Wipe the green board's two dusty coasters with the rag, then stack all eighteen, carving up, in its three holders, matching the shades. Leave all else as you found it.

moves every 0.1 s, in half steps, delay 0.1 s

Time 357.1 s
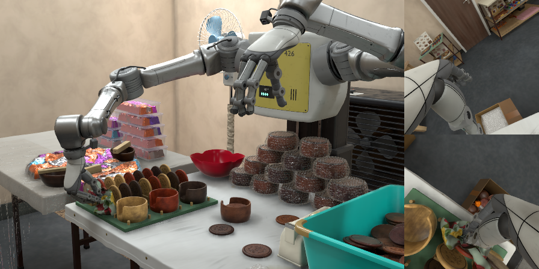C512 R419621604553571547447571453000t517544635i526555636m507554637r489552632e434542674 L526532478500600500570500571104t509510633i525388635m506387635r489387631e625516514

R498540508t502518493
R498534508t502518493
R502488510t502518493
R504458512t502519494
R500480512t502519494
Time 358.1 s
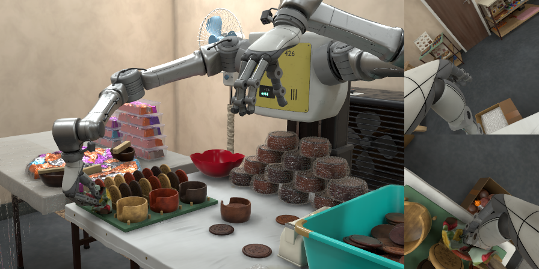C512 R417626606553570547447571454000t517543635i526555636m507554636r489550631e435545674 L527532478500600500570500571104t509510633i525388635m506387635r489387631e625516514

R502482510t502519494
R498518508t502518494
R498540508t502518493
R498532508t502518493
R504490508t502519493
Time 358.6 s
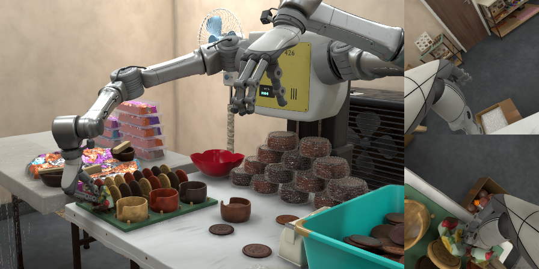C512 R416626607553570547447571454000t517543635i526555636m507554636r489550631e435545674 L526532478500600500570500571104t509510633i525388635m506387635r489387631e625516514

R506460508t502519494
R504478508t502519494
R502514508t502518493
R500538506t502518493
R500532506t502518493
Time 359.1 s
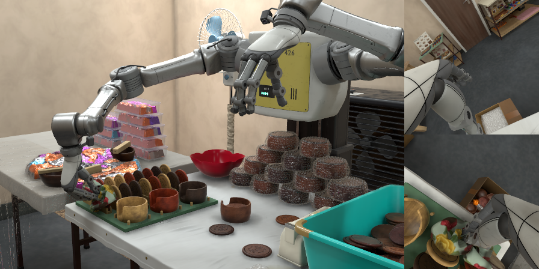C512 R415624608553571547447571453000t517544635i526555636m507554637r489550631e435544675 L527532478500600500570500571104t509510633i525388635m506387635r489387631e625516514

R502488508t502518493
R506454508t502518494
R504476508t502518494
R502516506t502518494
R500540504t502518493
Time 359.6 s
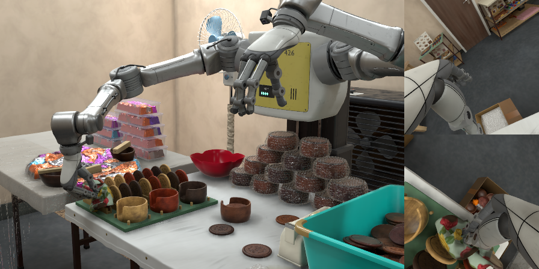C512 R415622609553571547447571453000t517544635i526555636m507554636r489550631e434543677 L527532478500600500570500571104t509510633i525388635m506387635r489387631e625516514

R502534504t502518493
R504492506t502518493e498492500
R506460506t502518494
R506478506t502518494
R502516504t502518494
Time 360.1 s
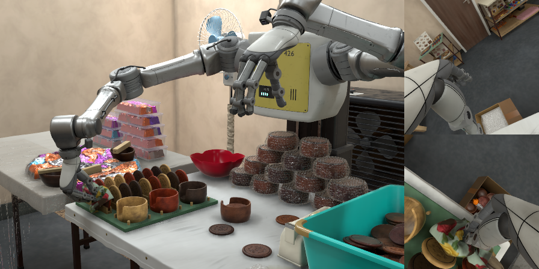C512 R414622609553571547447571453000t517544635i526555636m507554636r489550631e434542677 L526532478500600500570500571104t509510633i525388635m506387635r489387631e625516514

R500536504t502518493
R500528502t502518493
R498486496t502518493
R492444492500502502500t502518494
R482424496504510508500t502519494
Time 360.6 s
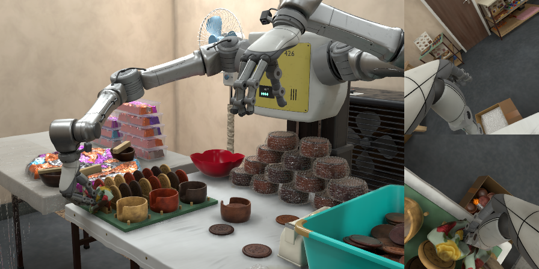C512 R413624608553570547447571454000t517543635i526555636m507554636r489550631e434542676 L526532478500600500570500571104t509510633i525388635m506387635r489387631e625516514

R474428506510518512500t502519494
R470444517514522516500t502518493
R470458525516522516500t502518493
R472464527516522516500t502518493e496472488
R473466529518524516500t502519493
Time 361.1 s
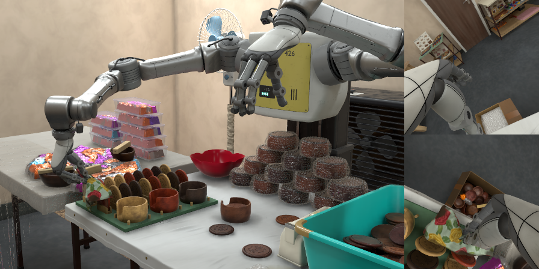C512 R406608612553572546432568472000t517543635i526555636m507554636r489550631e432533677 L526532478500600500570500571104t509510633i525388635m506387635r489387631e625516514

R473466529518524518500t502519494
R472466527516524518500t502519494
R472464527516522518500t502519493
R476470526514520516500t502518493
R486482516508512508500t502518493
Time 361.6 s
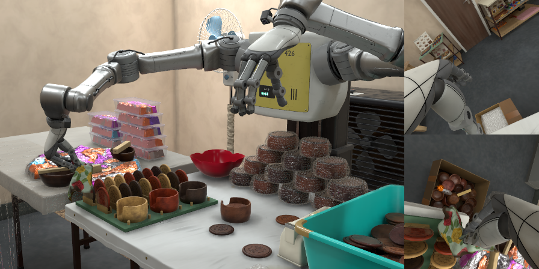C512 R398600619551573545418558499000t517544635i526555636m507554637r489550631e431528676 L526532478500600500570500571104t509510633i525388635m506387635r489387631e625516514

R496492506504504502500t502519493
Rt502519493
Rt502519493
Rt502519493
Rt502519493
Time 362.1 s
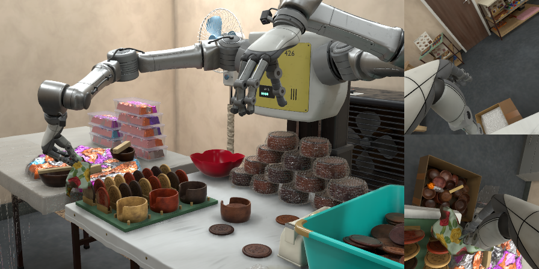C512 R397598620551573545417556503000t517543635i526555636m507553636r489550631e431527676 L526532478500600500570500571104t509510633i525388635m506387635r489387631e625516514

Rt502519493
Rt502519493
Rt502519493
Rt502519493
Rt502519493
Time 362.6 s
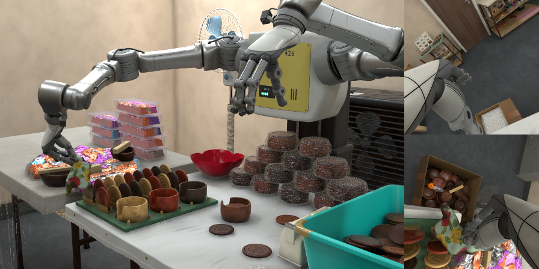C512 R397598620551573545417556503000t517543635i526555636m507553636r489550631e431527676 L526532478500600500570500571104t509510633i525388635m506387635r489387631e625516514

Rt502519493
Rt502519493
Rt502519493
Rt502519493
Rt502519493
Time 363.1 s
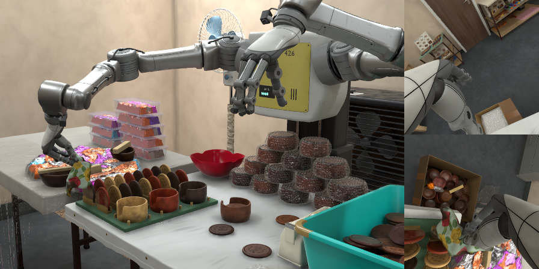C512 R397598620551573545417556503000t517543635i526555636m507553636r489550631e431527676 L526532478500600500570500571104t509510633i525388635m506387635r489387631e625516514

Rt502519493
Rt502519493
Rt502519493
Rt502519493
Rt502519493
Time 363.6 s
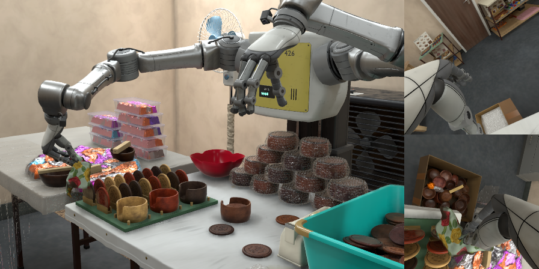C512 R397598620551573545417556503000t517543635i526555636m507553636r489550631e431527676 L526532478500600500570500571104t509510633i525388635m506387635r489387631e625516514

Rt502519493
Rt502519493
Rt502519493
Rt502519493
Rt502519493
R504500504498498498500t502519493
R518500510492488492500t502519493
R530500515486480486500t502519493
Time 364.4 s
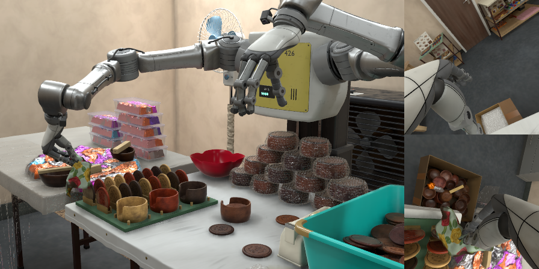C512 R397598620551573545418557501000t517543635i526555636m507553636r489550631e431527678 L526532478500600500570500571104t509510633i525388635m506387635r489387631e625516514

R536500517484476482500t502519493
R536498517482476482500t502519493
R536500517482476482500t502519493
R536502515482476480500t502519493
R536508515482474480500t502519493
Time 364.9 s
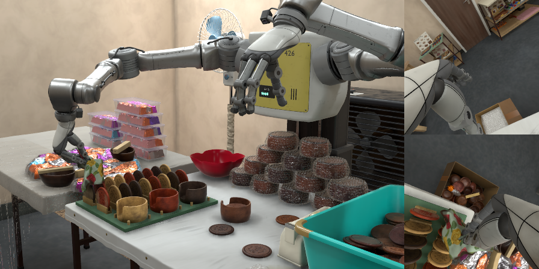C512 R407599624552572546430567474000t517543635i526555636m507554636r489550631e430527691 L526532478500600500570500571104t509510633i525388635m506387635r489387631e625516514

R532516513484476482500t502519493
R524538510486480484500t502519493
R510554500490486488500t502519493e504530492
R482550478494494494500t502519493e503528458
R459538463498498498500t502519493
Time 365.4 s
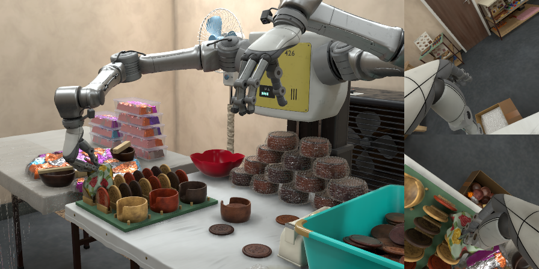C512 R412608625553571547446571454000t517543635i526555636m507554636r489550631e431533692 L526532478500600500570500571104t509510633i525388635m506387635r489387631e625516514

R465538465t502519493
R482546476t502519493
R498548488t502519493
R510548496t502519493
R514548498t502519493
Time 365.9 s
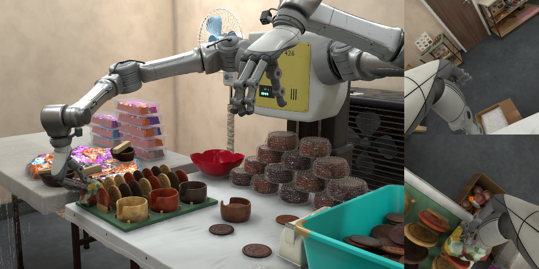C512 R406620618554570547447571454000t517543635i526555636m507554636r489550631e433541682 L526532478500600500570500571104t509510633i525388635m506387635r489387631e625516514

R514536496t502519493
R512500500t502518493
R510472504t502518494
R506482506t502518494
R502510508t502518494
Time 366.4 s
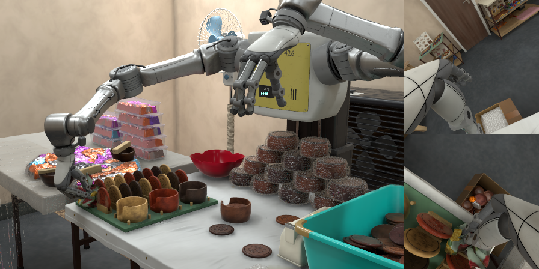C512 R408623617553571547447571453000t517544635i526555636m507554636r489550631e433542682 L526532478500600500570500571104t509510633i525388635m506387635r489387631e625516514

R500530508t502518493
R502526508t502518493
R504488508t502518493
R504458510t502518494
R504476510t502518494
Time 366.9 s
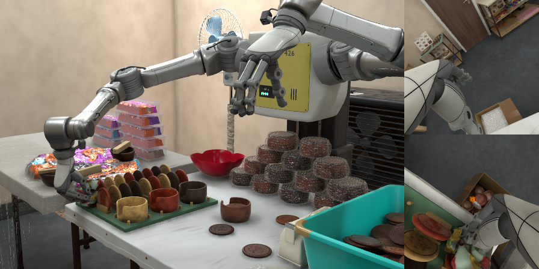C512 R407624617553571547447571454000t517544635i526555636m507554636r489550631e433542682 L526533478500600500570500571104t509510633i525388635m506387635r489387631e625516514

R502512508t502518494
R500534508t502518493
R500530508t502518493e506512486
R502488510t502518493
R504454512t502518494
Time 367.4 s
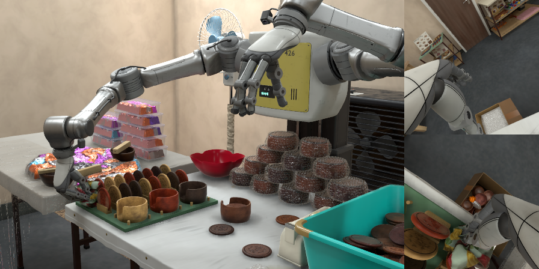C512 R407627617553570547447571454000t517544635i526555636m507554636r489550631e433542681 L526533478500600500570500571104t509510633i525388635m506387635r489387631e625516514

R504474512t502518494
R500514508t502518494
R500538508t502518493
R500532508t502518493
R502488510t502518493
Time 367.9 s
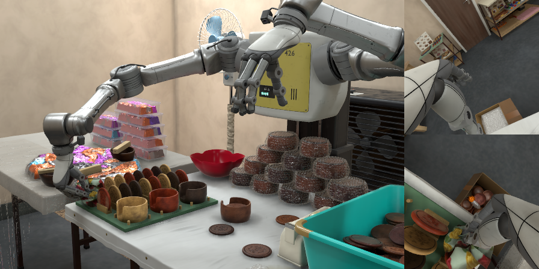C512 R406626618553571547447571454000t517544635i526555636m507554637r489550631e434543681 L526532478500600500570500571104t509510633i525388635m506387635r489387631e625516514

R506456512t502518494
R504476510t502518494
R500514508t502518494
R498538510t502518493
R498532510t502518493
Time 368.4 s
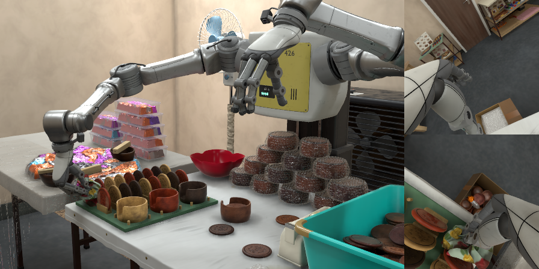C512 R405624619553571546447571453000t517544635i526555636m507554637r489550631e433543682 L527532478500600500570500571104t509510633i525388635m506387635r489387631e625516514

R502490512t502518493
R504458514t502518494
R500478514t502518494
R498514510t502518494e504506488
R498532508t502518493
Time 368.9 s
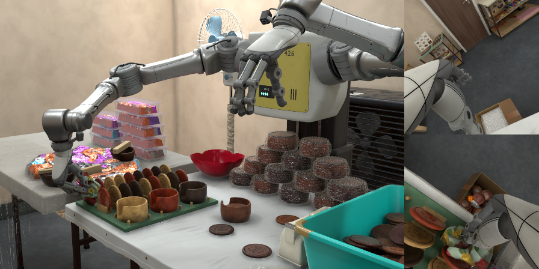C512 R405622621553571546446570453000t517544635i526555636m507554637r489550631e433541683 L526532478500600500570500571104t509510633i525388635m506387635r489387631e625516514

R500532510t502518493
R502520510t502518493
Rt502518494
Rt502518494
Rt502518494
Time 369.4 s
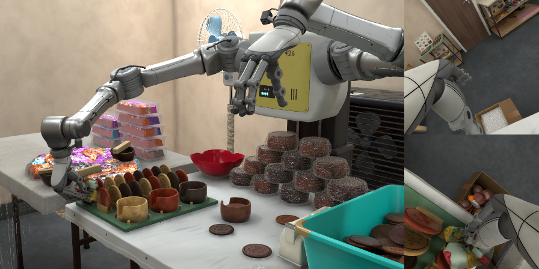C512 R404627621553571547447571454000t517544635i526555636m507554636r489550631e433543682 L526532478500600500570500571104t509510633i525388635m506387635r489387631e625516514

Rt502518493
Rt502518493
Rt502518493
Rt502518494
Rt502518494
Rt502518494
Rt502518493
R504500508t502518493
R504476510t502518493
